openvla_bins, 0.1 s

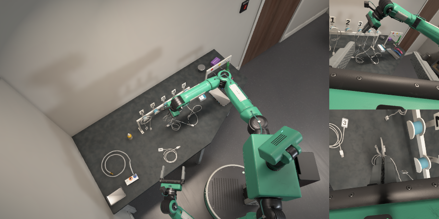R 28 37 1649, -28 40 87, -48 -85 24, 3. L 51 341 1302, 13 -84 52, 94 -6 -33, 110. Camera 2578, -6 -47 -88

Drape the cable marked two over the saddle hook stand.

117 127 131 128 124 122 11 128 128 128 128 128 128 255
